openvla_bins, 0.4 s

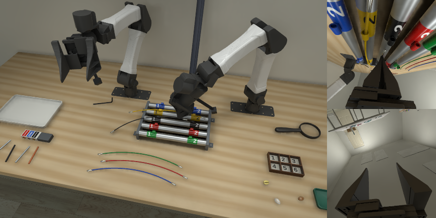R -263 -91 674, -2 64 -77, 100 -4 -6, 75. L 71 34 959, -54 51 68, -19 71 -68, 0. Camera 775, -1 -70 -71

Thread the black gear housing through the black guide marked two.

128 128 128 128 128 128 255 129 128 128 128 128 128 0
